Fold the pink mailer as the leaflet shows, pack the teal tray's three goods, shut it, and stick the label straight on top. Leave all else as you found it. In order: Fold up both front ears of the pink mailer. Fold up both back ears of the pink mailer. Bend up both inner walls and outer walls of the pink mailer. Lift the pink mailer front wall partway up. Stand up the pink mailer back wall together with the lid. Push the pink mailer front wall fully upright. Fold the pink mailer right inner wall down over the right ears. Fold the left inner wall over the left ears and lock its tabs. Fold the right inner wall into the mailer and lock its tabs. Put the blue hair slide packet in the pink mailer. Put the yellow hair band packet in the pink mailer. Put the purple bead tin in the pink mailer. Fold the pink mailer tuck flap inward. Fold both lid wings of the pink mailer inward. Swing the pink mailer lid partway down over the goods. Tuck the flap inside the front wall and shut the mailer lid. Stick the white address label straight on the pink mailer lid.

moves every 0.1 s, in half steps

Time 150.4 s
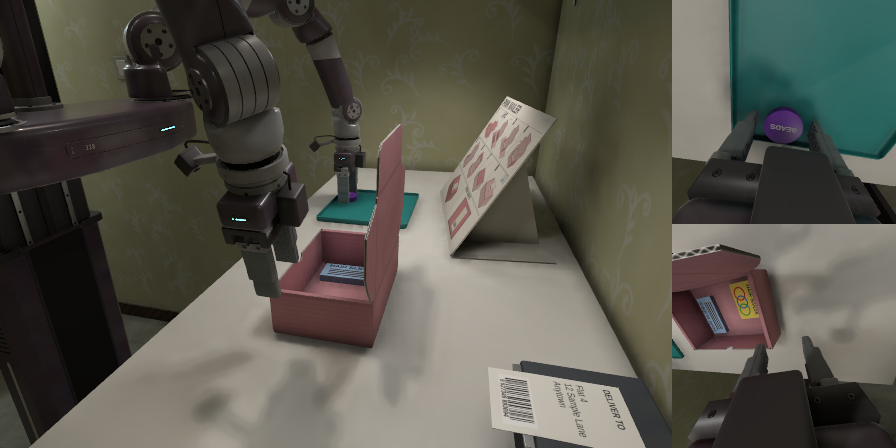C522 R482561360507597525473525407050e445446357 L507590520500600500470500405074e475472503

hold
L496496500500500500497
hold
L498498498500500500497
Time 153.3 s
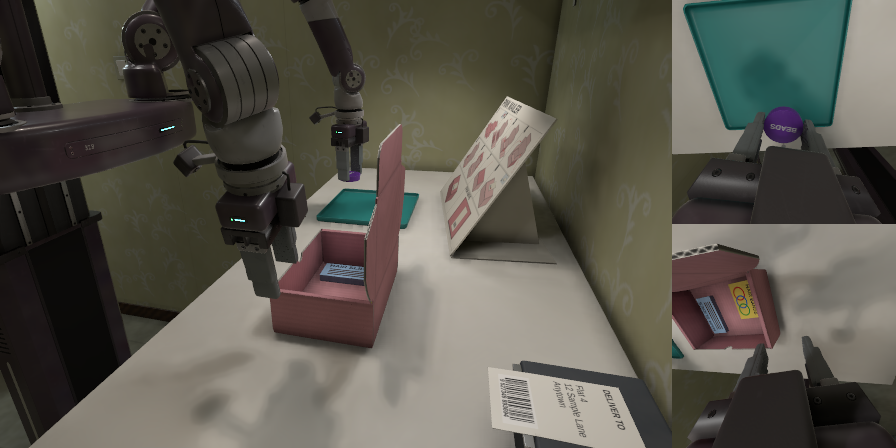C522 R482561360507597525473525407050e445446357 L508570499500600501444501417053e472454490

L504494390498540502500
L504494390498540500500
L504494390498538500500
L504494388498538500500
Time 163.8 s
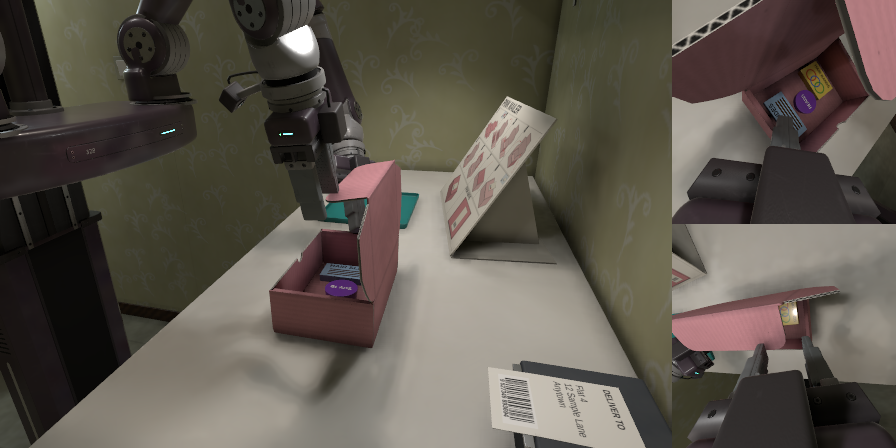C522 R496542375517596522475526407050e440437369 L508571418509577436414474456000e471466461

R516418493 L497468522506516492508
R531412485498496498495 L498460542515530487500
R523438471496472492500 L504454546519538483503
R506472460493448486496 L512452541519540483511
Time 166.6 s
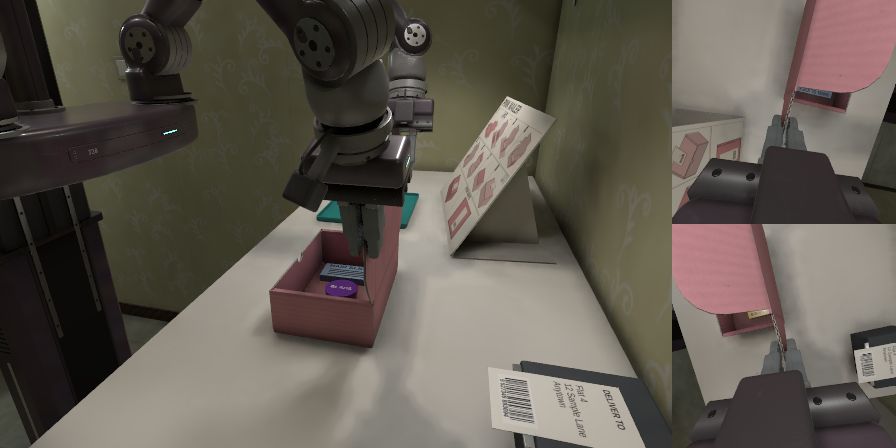C522 R508550356513594531594499465003e449453355 L527550425494594467402501521002e475456456

R471498513497530478500 L468498505491472480500
R463502517494524462500 L460502506485478465500
R457506518494520460500 L456506506484480461500
R459510516495520464500 L456512506483480465500
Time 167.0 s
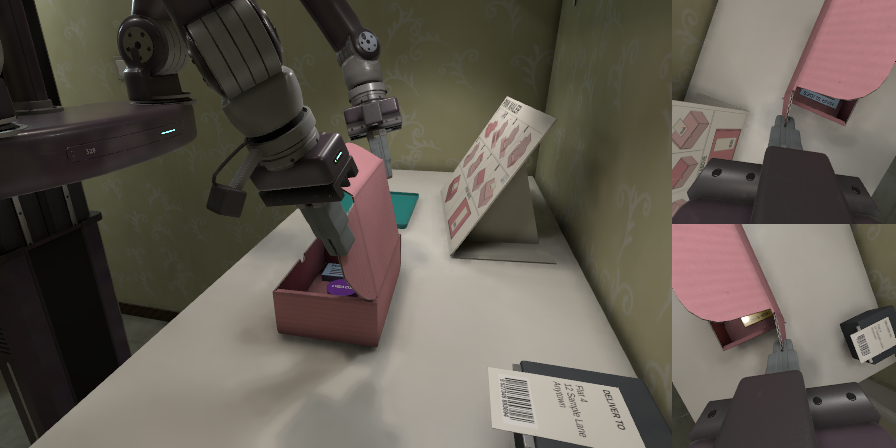C522 R501551358541588523582475449002e440444358 L520551427522589460403525502002e463448460

R465514515497524470500 L462514504485478473500
R481508513508538492500 L478508497488464498500
R497498514519554517500 L492498490491446524500
R514492513523564529500 L503494484493436536500
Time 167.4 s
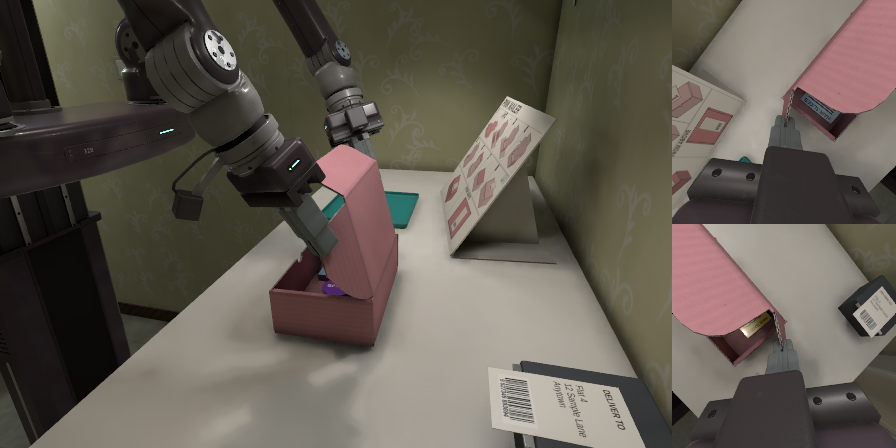C522 R497552361547587515562480424002e434444362 L516552427531587462407520470002e456448460

R515494515521568529500 L505492480495432534500
R507494518517568521500 L497492478495428524500
R497494522512566510500 L487492477495426514500
R491496524506560504500 L481494477494424506500
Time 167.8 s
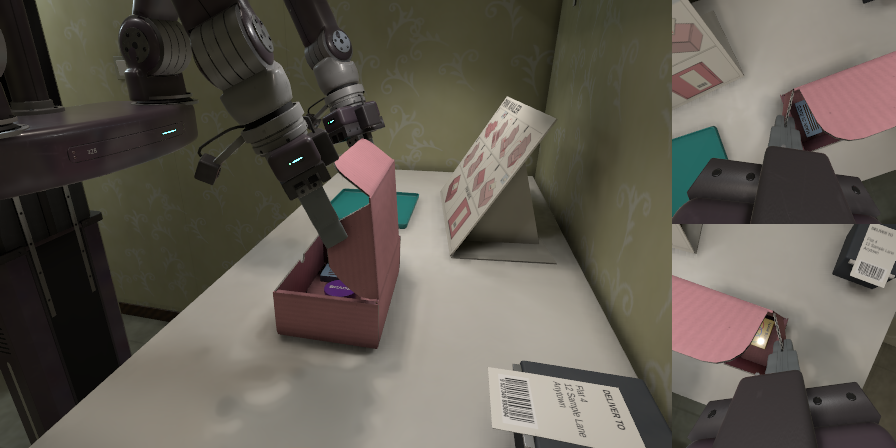C522 R499551364541591504519495402002e439439367 L515551423533591476433504426002e460441452

R493498522504554500500 L481496477492424502500
R495500518504548500500 L487498475494426500500
R497502516504542500500 L493498474494426500500e496498450
R500502512504536500500 L497498472494426500500
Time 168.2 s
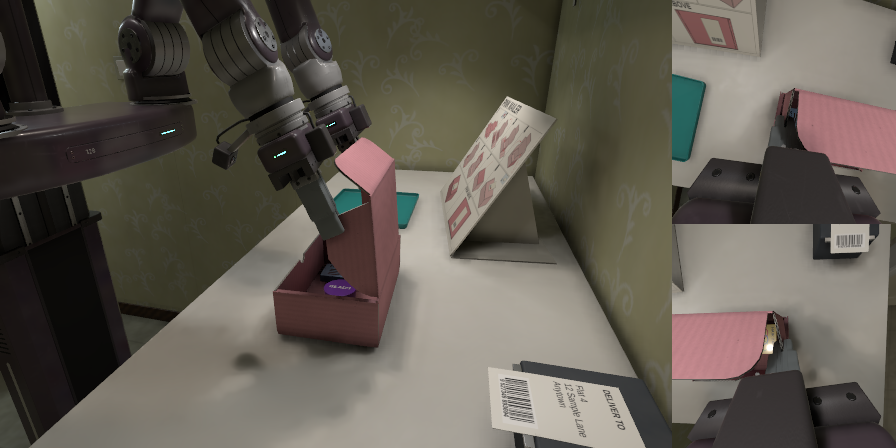C522 R499551368542591493488498401002e438440375 L512551418540591490476500403002e458439442

R498502510504528500500 L499498472494426498500
R496500504502518500500 L503496474494424498500
R494498502500506500500 L507496476494426498500
R494500500498496500500 L503502486500446502500
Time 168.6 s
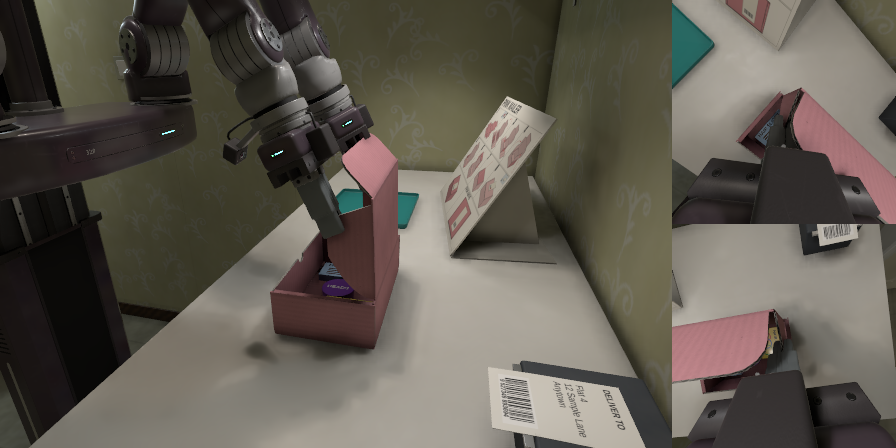C522 R500551369540591489474500404002e438440377 L512550411542591505530491405006e458440434

R496502502498494500500 L500504498506476502500
R500502510500520500500 L500506512512518502500
R501502520502546500500 L499506524514548501500
R501502516502538500500 L499504524512538500500
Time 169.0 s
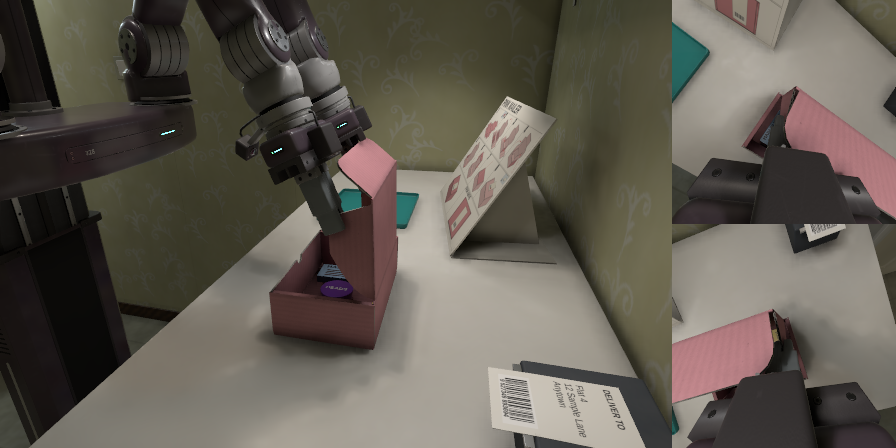C522 R500551372538591482457501410002e439441380 L512551413542591500511495401003e458440435

hold
L498500506
hold
R496500498500506500500 L498500506500502500500
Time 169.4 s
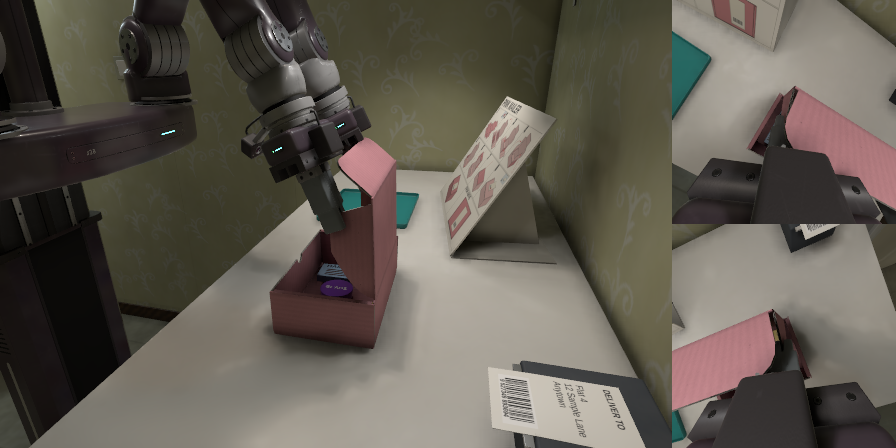C522 R500551372538591482454501411002e439441381 L512551414542591501509497400002e458440435

R502500504502528500500 L501500514502528500500
R508500512504550500500 L503500526504554500500
R513500517504564498500 L503500532506564500500
R515500515502568498500 L501502530506562498500
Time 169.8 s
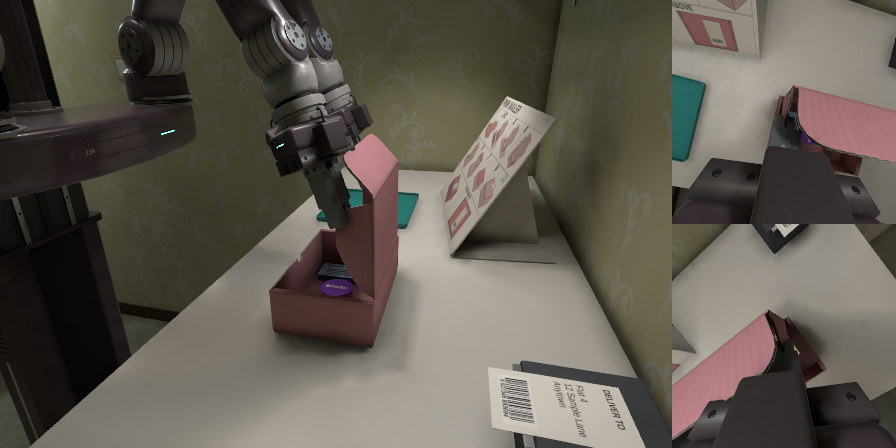C522 R502550375533591475428507431005e441442384 L513550418540591488472500404002e459439442

R512502508500550502500 L499502520504548498500
R504506500498520506500 L496504512504532498500
R492508488494480508500e500506494 L496504508506522500500
R483510479488446510500e487500481 L494502506504520500500e508500502
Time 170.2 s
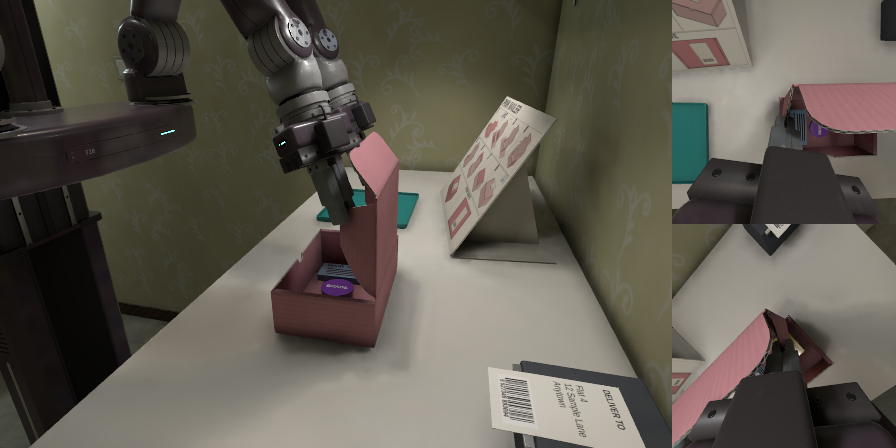C522 R503550375535591476429508430004e441443385 L514550421538590481453501412002e458440447

R479510473486432509500 L496502506504516500500
R479508467490428508500 L496504506504512500500
R483508467492426506500 L496504504504506502500
R485508469494430506500
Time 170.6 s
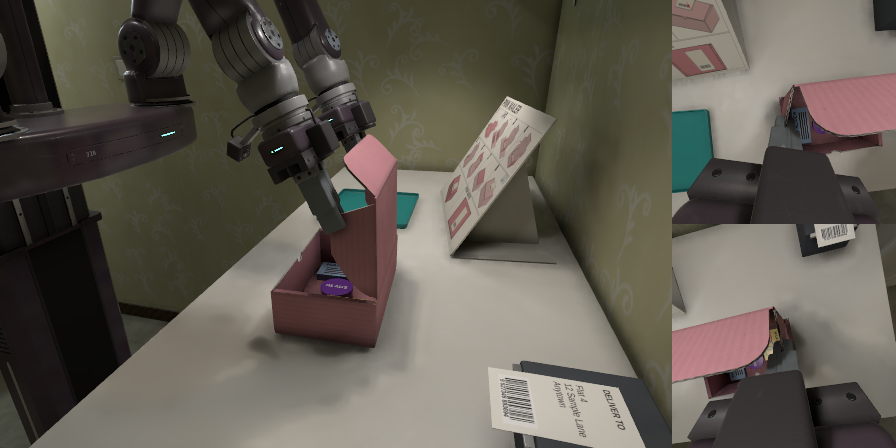C522 R500550371542590487470501405002e437441378 L514550421537590479447502415002e458440449

R489508476496446506500
R493506484496464504534 L496504502502500500534
R490504488496484504500 L496500506502498500500
R484494489498502504538 L494488512502494500525
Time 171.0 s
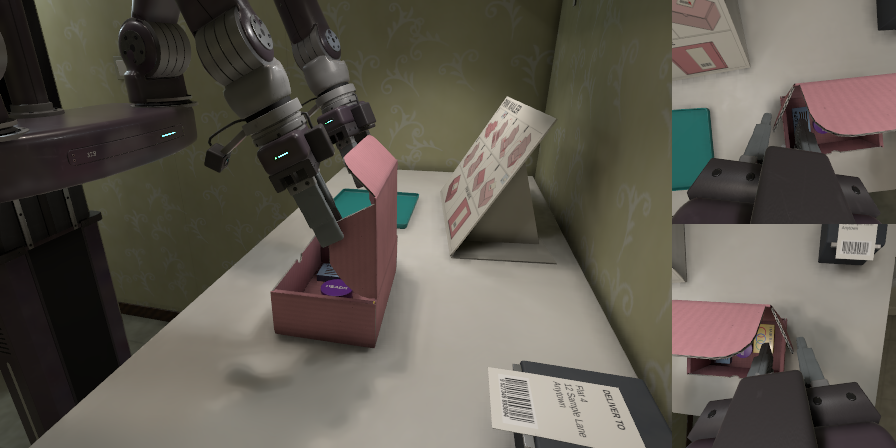C522 R499550366542591497497498400044e438439372 L514550422537591480448502415044e458440449

R475470485500510502500 L487466524502492500500
R467452481500510500500 L483452533500492500500
R475464485 L485464525500494500500
R488488496
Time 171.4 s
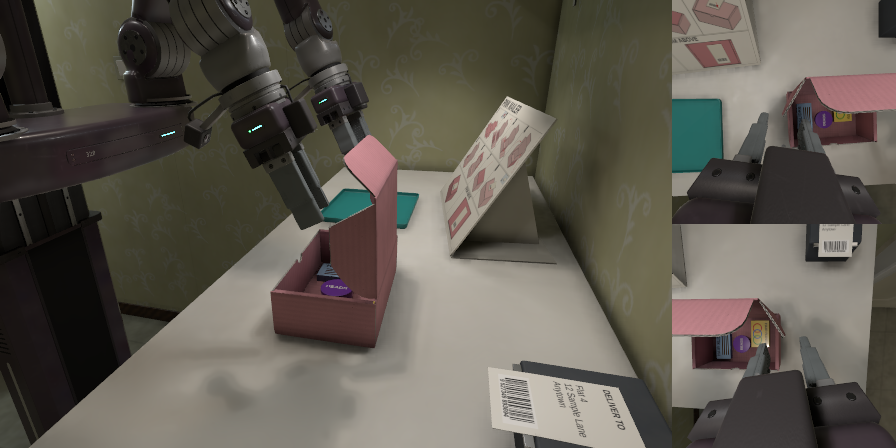C522 R494543363542591495492498400044e433432371 L511543427538591482452502412044e455432452

hold
hold
L498498502
L496496502
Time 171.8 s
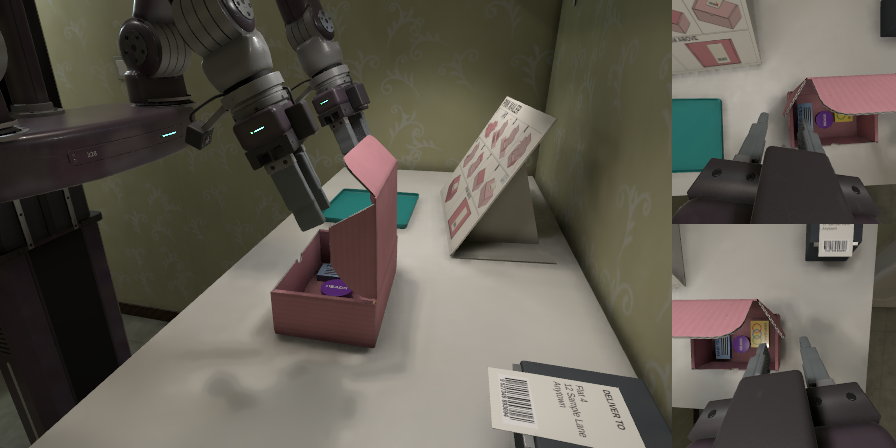C522 R494544363541591495492498400044e434432371 L512543427538591482453502412044e455432451

hold
hold
R498498498504504500507e500500498 L500498502498496502507
R498494494512512502500e498498490 L504492504492488508500e504498500
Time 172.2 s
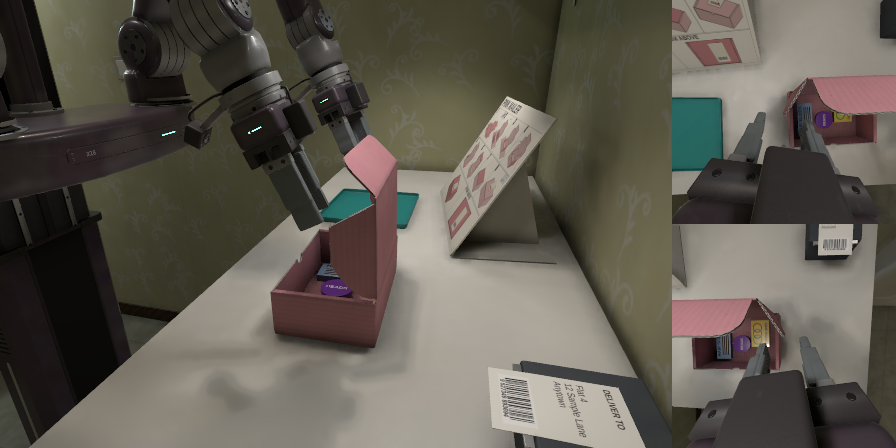C522 R494543363541591496490500401051e434432371 L512543427537591482454501411051e456432451

R498490490518520507500e501496486 L506490508487480516500e506496504
R498488490522524509500e499498484 L506490510485476519500
R497488486526530511507 L505490514483470521507
R501486482531540513500 L509486514479462527500
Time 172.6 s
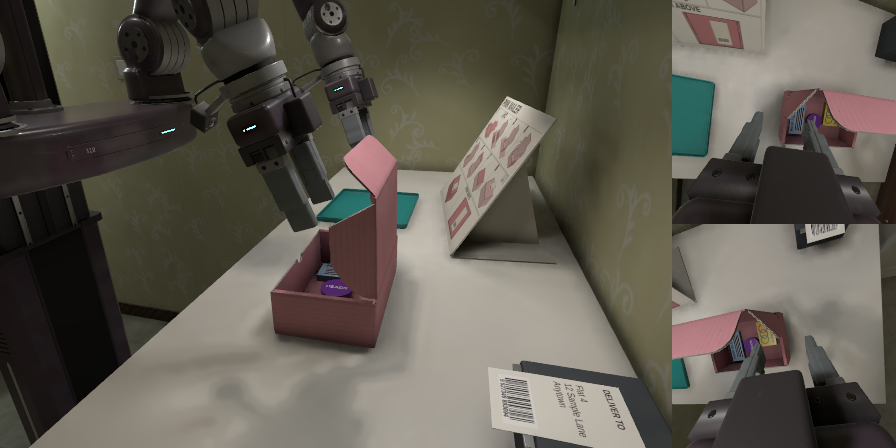C522 R494541360536593504471515405058e434431368 L513541429528593477473485405058e458431454

R509486484537546516503 L514488509475454533504
R519490487537550523500 L520492503480450539500
R524496491533552529504 L526496495488448542503
R528500493531554533500 L528500491492446544500
